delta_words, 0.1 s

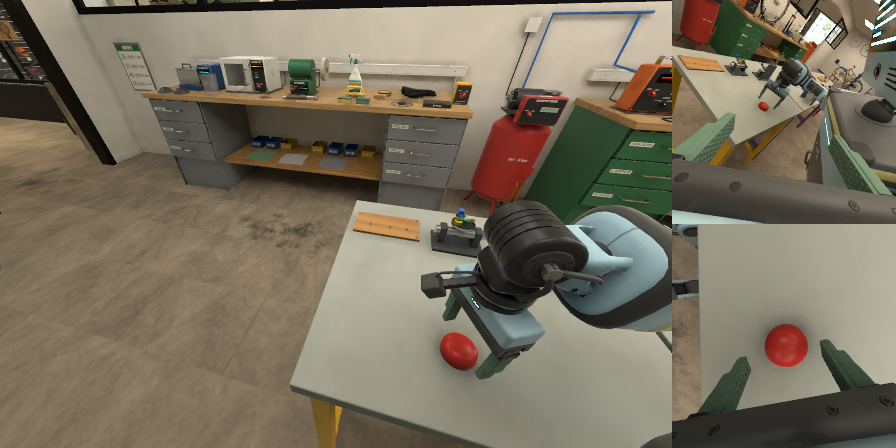R 208 384 192, 0 100 -1, -18 1 98, 82. L -268 117 81, 94 24 23, 30 -38 -87, 110. Base. Camera 432, 0 61 79, 100 0 0

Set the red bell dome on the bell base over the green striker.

R right 1 down 4 away 1 tipaway 0 L right 0 B500500500
